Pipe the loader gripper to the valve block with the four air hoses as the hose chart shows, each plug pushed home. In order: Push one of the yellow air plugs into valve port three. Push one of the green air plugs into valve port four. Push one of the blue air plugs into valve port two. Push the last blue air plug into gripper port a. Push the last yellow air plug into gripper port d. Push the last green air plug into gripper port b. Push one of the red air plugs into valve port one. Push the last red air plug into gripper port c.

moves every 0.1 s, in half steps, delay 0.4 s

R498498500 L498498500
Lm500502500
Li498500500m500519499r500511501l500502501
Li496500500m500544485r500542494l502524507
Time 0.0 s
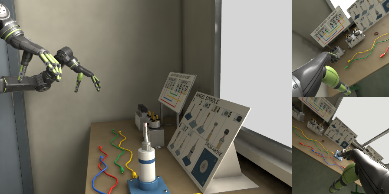C508 R410511447500600500598500518096t515488623i521606624m504606625r487607622l472604602e370512387 L416538579499600500402499482096t515512623i521394624m504394625r487393622l472396602e339528613

Li495500500m502556462r502564467l506554496
Lm502542456r503552448l507562468
Li498500500m502519468r502524454l504539454
Lr501504475l502512462
Lm500502493l500499485
Lm500500495r500500498l501500495
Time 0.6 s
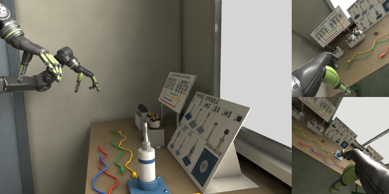C508 R411511447500600500598500518096t515488623i521606624m504606625r487607622l472604602e370512387 L416538579499600500402499482076t515512623i517395624m505447601r488448604l476436606e339528613

Lr500500498
L504496500502500496500
L516492502502500490500l500500499
L528488505504500484500l500500499e498494502
L538486509509500478500e496488504
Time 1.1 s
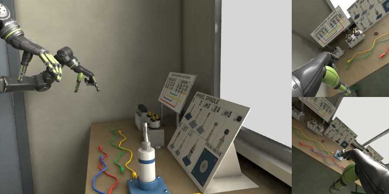C508 R411511447500600500598500518096t515488623i521606624m504606625r487607622l472604602e370512387 L416538579499600500402499482072t515512623i516395624m506457575r490460567l479461561e339528613

L548480511511502472500e496484504
L554474514513504468500e496484504
L558466514517506462500e496484504
L562462514521510459500e496484504
L560456512525514457500e496482502
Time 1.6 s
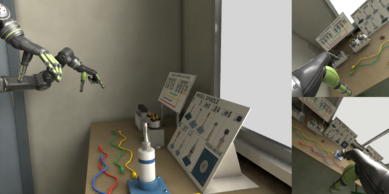C508 R411511447500600500598500518096t515488623i521606624m504606625r487607622l472604602e370512387 L424535580512599505402513482072t515512623i516395624m506456574r490460566l479461560e339527613

L558450508529518457500e494480504
L552450501533522457500e490478506
L544450495535526457500e490478506
L534460489539532461500e486482508
L525466481541536465500e488480506
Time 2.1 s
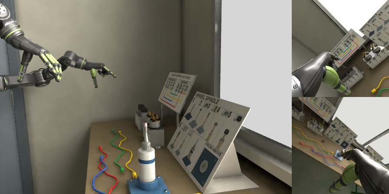C508 R411511447500600500598500518096t515488623i521606624m504606625r487607622l472604602e370512387 L442526584547586520412548497072t515512623i516395624m506456574r490460566l479461560e338522614

L515480474543536469500e488482506
L505492470545538475500e488484506
L497506470545540483500e486482506
L489520472542540489500e490484504
L483530475538538493500e490486504
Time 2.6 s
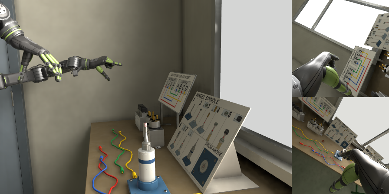C508 R411511447500600500598500518096t515488623i521606624m504606625r487607622l472604602e370512387 L454514581579555527439568540072t515512623i516394624m506456574r490460566l479461560e335516615

L477536479536536497500
L474542485534532503500
L474540491528528505500
L476536495524524505500
L478532497520520505500
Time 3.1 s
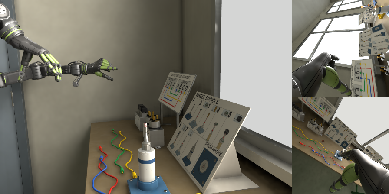C508 R411511447500600500598500518096t515488623i521606624m504606625r487607622l472604602e370512387 L453518573592536513469549581072t515512623i516395624m506456574r490460566l479461560e332511617

L484524498514514504500
L490514500508508504500
L494504500
hold
hold
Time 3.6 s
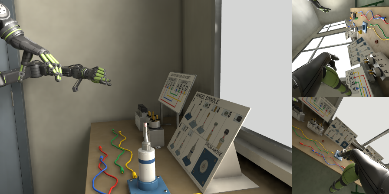C508 R411511447500600500598500518096t515488623i521606624m504606625r487607622l472604602e370512387 L447529571592538501488527595072t515512623i516395624m506456574r490460566l479461560e329508618

hold
hold
hold
L496496498
hold
L496496500
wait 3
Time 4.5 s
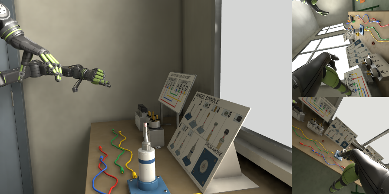C508 R411511447500600500598500518096t515488623i521606624m504606625r487607622l472604602e370512387 L446530571592539499490525596072t515512623i516395624m506456574r490460566l479461560e329508618

L496498496502502500500
L492504490504506500500
L487514478510514502500
L479526465516524504500
L471536457522532509500e516498490
L459548453528540513500
L445560452532546515500
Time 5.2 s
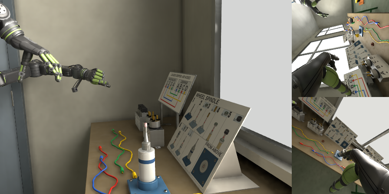C508 R411511447500600500598500518096t515488623i521606624m504606625r487607622l472604602e370512387 L445531570592540497493523597072t515512623i516395624m506456574r490460566l479461560e329507618

L433570458535550519500
L423580472541554525500
L414582490545556529500e527488479
L408580509549556533500e527492479
L405574531551554537500e527488477
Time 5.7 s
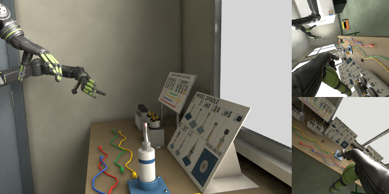C508 R411511447500600500598500518096t515488623i521606624m504606625r487607622l472604602e370512387 L434545557582552477527500596072t515512623i516395624m506456574r490460566l479461560e332506615

L406558551551552539500e527484475
L412542565551546541500e525484475
L418528574551540541500e525486475
L430510576549534539500e523488477
L442496572545528537500e521490479
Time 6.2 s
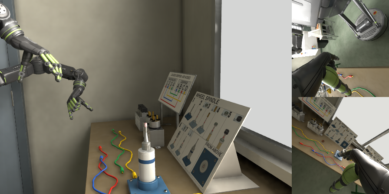C508 R411510447500600500598500518096t515488623i521606624m504606625r487607622l472604602e370512387 L409567559548584472573480565072t515512623i516395624m506456574r490460566l479461560e338502610

L452488565541524533500e519490479
L462482553533518527500e515492482
L473482541525512521500
L483486528518508513500
L492492514510504506500
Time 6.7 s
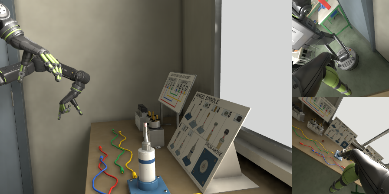C508 R411511447500600500598500518096t515488623i521606624m504606625r487607622l472604602e370512387 L388572579509600503595490529072t515512623i516395624m506456574r490460566l479461560e343498605

L496496504
hold
hold
B502500500
B508498500
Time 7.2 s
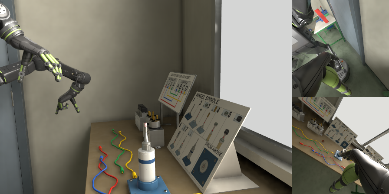C508 R411511447500600500598500518096t515488623i521606624m504606625r487607622l472604602e370512387 L383569588497598520598499519072t515512623i516395624m506456574r490460566l479461560e345497603

B517495501
B527493502
B535491502
B543489502
B548487503
B552487503
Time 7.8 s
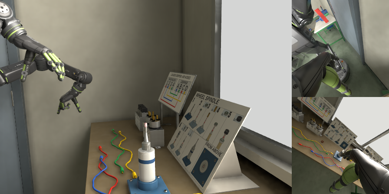C508 R414510447501600500598499518096t515488623i521606624m504606625r487607622l472604602e374512387 L387569588497598520598499519072t515512623i516395624m506456574r490460566l479461560e349497602

B554486503
B554486503
B552486503
B549488503
B544489502
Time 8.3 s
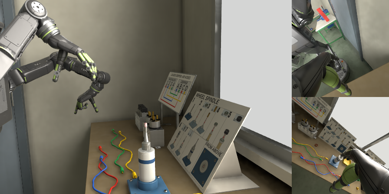C508 R442511447500600500598500519096t515488623i521606624m504606625r487607622l472604602e399512386 L413569587496598520598499520072t515512623i516395624m506456574r490460566l479461560e372497601

B538490502
B530492502
B521495501
B511497500
hold
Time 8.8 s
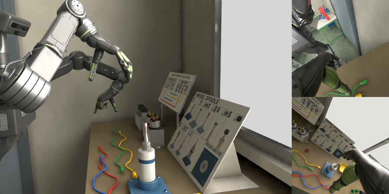C508 R470511446500600500598500520096t515488623i521606624m504606625r487607622l472604602e428512385 L440569586496598520598500521072t515512623i516395624m506456574r490460566l479461560e398496600

hold
hold
R502500502
hold
hold
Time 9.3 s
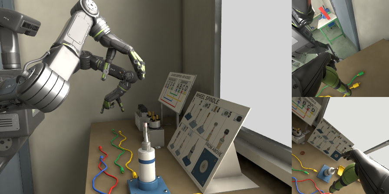C508 R477511446500600500598500520096t515488623i521606624m504606625r487607622l472604602e439512385 L447569586496598520598499522072t515512623i516395624m506456574r490460566l479461560e408496600

hold
hold
hold
hold
E509506
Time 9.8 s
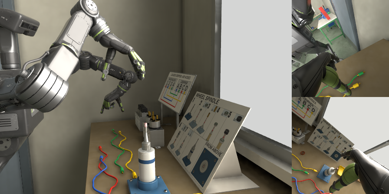C508 R478511446500600500598500520096t515488623i521606624m504606625r487607622l472604602e439512385 L447569586496598520598500522072t515512623i516395624m506456574r490460566l479461560e408497599

E533523
E565547
E593567
E604574
E593567
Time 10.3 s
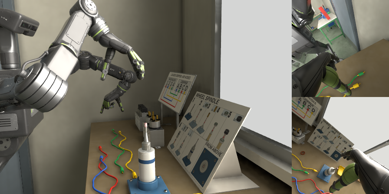C508 R477511446500600500598500520096t515488623i521606624m504606625r487607622l472604602e439512385 L447569586496598520598499522072t515512623i516395624m506456574r490460566l479461560e408497599

E564546
hold
hold
hold
hold
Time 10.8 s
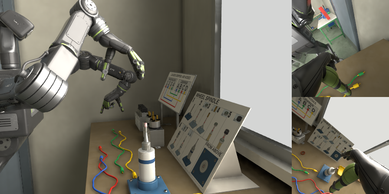C508 R477511446500600500598500520096t515488623i521606624m504606625r487607622l472604602e439512385 L447569586496598520598499522072t515512623i516395624m506456574r490460566l479461560e408497599

hold
hold
L503520502498500503500t500497501i500503501
L510542507497502505500t500488501i500511501
L515564510496502509500
L519576511495502511500t500488500i500513497
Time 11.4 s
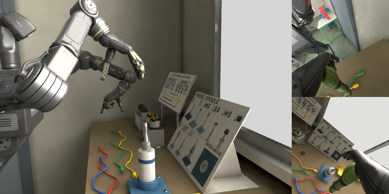C508 R477511446500600500598500520096t515488623i521606624m504606625r487607622l472604602e439512385 L447569586496598520598499522072t515512623i516395624m506456574r490460566l479461560e408497599

L521582512495502511500t500491496i499513489
L521578512493502510500t500489490i500515483
L515564510495502507500t501488483i501511486
L510546507497502505500t501491486i502510493
L503522502t501489491i502510498
